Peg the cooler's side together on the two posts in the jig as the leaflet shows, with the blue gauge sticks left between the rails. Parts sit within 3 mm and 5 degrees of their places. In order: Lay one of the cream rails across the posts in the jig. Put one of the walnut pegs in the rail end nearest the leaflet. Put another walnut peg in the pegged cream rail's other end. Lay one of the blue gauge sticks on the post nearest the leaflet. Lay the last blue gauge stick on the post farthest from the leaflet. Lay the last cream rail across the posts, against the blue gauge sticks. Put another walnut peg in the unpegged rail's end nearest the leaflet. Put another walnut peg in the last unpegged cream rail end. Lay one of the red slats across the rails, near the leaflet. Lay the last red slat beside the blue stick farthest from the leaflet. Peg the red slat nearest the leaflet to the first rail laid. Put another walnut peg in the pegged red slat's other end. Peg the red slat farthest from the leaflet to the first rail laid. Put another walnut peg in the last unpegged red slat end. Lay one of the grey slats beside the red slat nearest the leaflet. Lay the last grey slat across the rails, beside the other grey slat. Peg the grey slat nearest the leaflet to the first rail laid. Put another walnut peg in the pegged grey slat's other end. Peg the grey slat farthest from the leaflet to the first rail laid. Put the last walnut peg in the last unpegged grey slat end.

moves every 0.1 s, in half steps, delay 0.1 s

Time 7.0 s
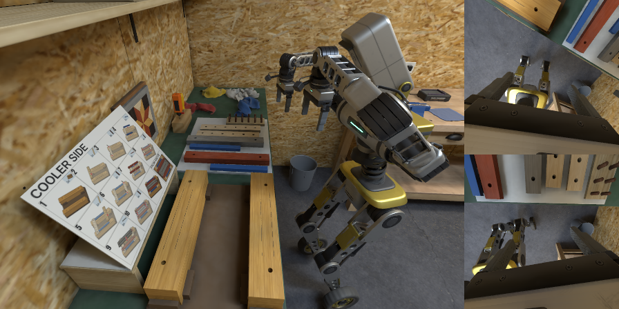C536 R559625519500600500482500598110e618580560 L567599433500600500482500598110e579558363

hold
R500494500 L500494500
R500480500e500482500 L500480500e500482500
R500464500e500464500 L500464500e500464500
R500454500e500456500 L500454500e500456500
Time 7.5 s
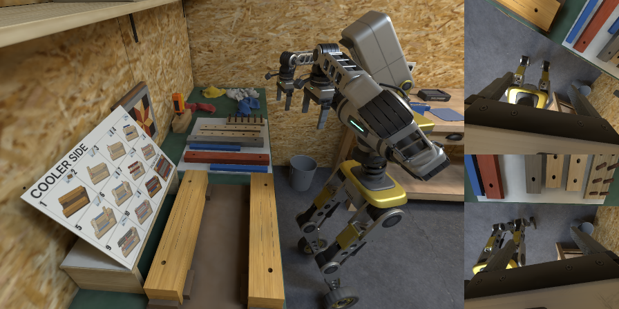C536 R559623519500600500482500598110e618579560 L567597433500600500482500598110e580557363

R500456500e500458500 L500456500e500458500
R500464500e500460500 L500464500e498460499
R500480500e500472500 L500480500e498472499
hold
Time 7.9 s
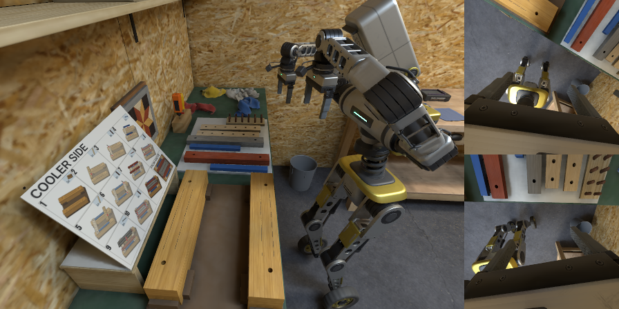C536 R559613519500600500482500598110e618570560 L567587433500600500482500598110e579547363

hold
hold
hold
hold
B500500503
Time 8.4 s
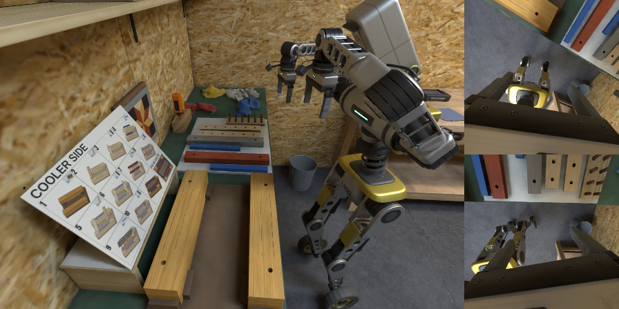C536 R559613519500600500482500598110e618568560 L567587433500600500482500598110e579546363

B500500510
B500500521
B500500532
R498500499 B500500541
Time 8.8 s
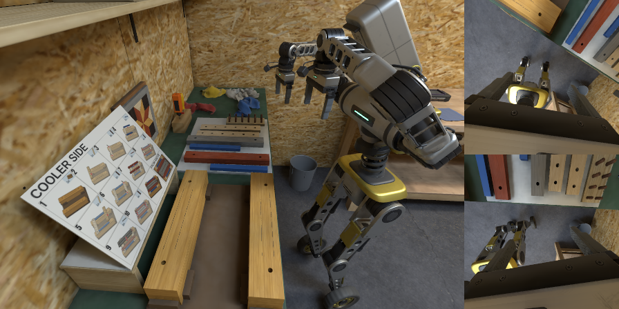C536 R557613517500600500479500598110e614568560 L567587431500600500479500598110e582546361

B500500550
L501500498 B500500558
R500498497 B500500565
B500500570
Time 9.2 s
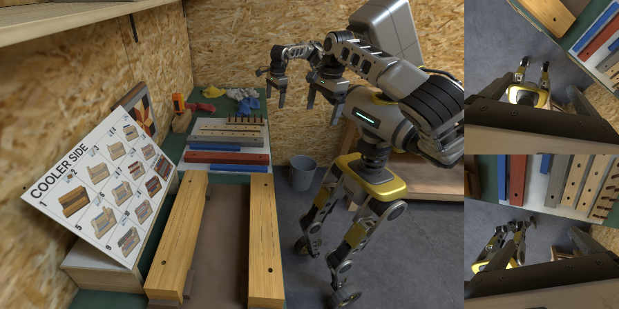C536 R544613502500600500463500593110e596568555 L570587419500600500463500593110e594546354

B500500575
B500500578
R500500500 B500500580
B500500580
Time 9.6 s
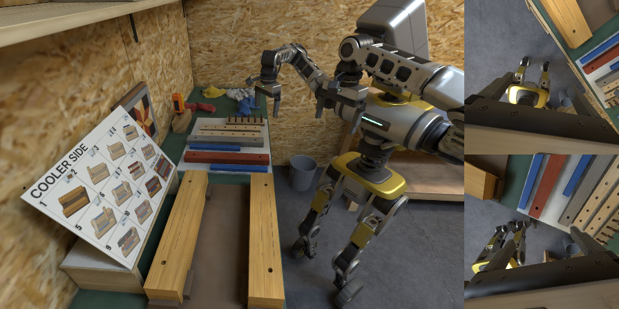C536 R532613479500600500443500582110e571568543 L576587404500600500443500582110e613546346

B500500579
B500500577
B500500573
B500500567
